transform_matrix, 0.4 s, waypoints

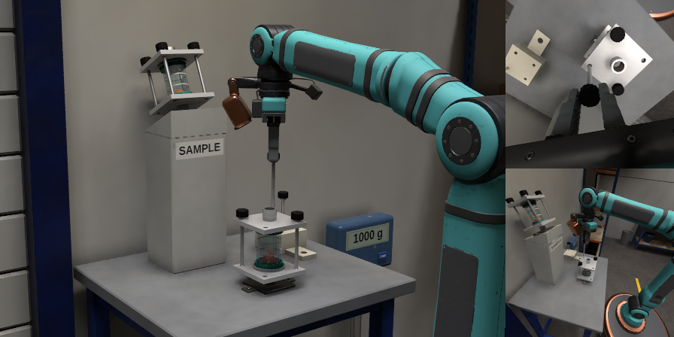R 532 158 268, 0 0 -100, -96 29 0, 25. Camera -888 584 529, 95 -25 -19, -26 -97 1
matrix: -0.293 -0.956 0.005 0.532 -0.956 0.293 0.000 0.158 -0.001 -0.004 -1.000 0.268; gripper: 0.025

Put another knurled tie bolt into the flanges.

matrix: -0.293 -0.956 0.003 0.532 -0.956 0.293 -0.001 0.158 0.000 -0.003 -1.000 0.216; gripper: 0.000
